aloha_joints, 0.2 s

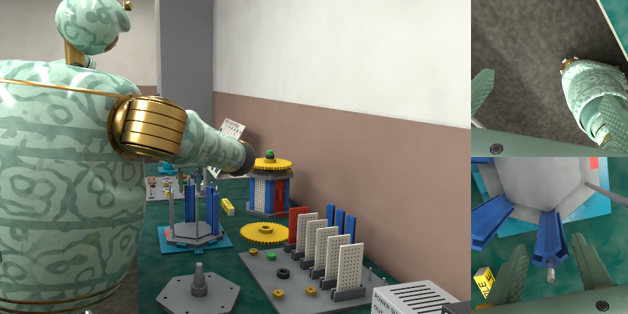R joints 79 3 -70 81 112 -130 -110, 497 31 141, 0 0 -100, -74 67 0, 46. L joints 150 80 -118 118 156 -133 87, 382 399 322, 0 1 -100, 0 -100 -1, 110. Torso joints 270. Base. Camera -400 -737 487, 82 54 -20, 55 -83 1
[2.610, 1.398, -2.053, 2.055, 2.718, -2.324, 1.518, 1.00, 1.380, 0.048, -1.226, 1.408, 1.956, -2.268, -1.921, 0.42, 0.270, 0.000, 0.000, 0.000]

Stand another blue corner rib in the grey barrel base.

[2.610, 1.398, -2.053, 2.055, 2.718, -2.324, 1.518, 1.00, 1.383, 0.047, -1.227, 1.408, 1.960, -2.269, -1.917, 0.42, 0.270, 0.000, 0.000, 0.000]
